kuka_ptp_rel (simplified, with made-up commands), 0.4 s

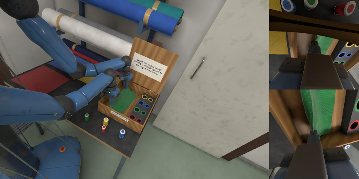R joints -52 34 60 -11 -94 -4, 458 196 69, 15 -10 -98, 81 -56 19, 2. L joints 20 22 80 9 -96 36, 572 360 68, 16 -11 -98, 80 -56 19, 2. Torso joints 715. Base. Camera 362 -377 753, 27 69 -67, 96 -16 22

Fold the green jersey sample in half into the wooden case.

R: PTP_REL {A1 -2.06, A2 0.20, A3 7.15, A4 -2.66, A5 -7.40, A6 0.04}
R: GRIP(0.0)
L: PTP_REL {A1 1.96, A2 -0.50, A3 8.38, A4 2.47, A5 -6.69, A6 0.01}
L: GRIP(0.0)
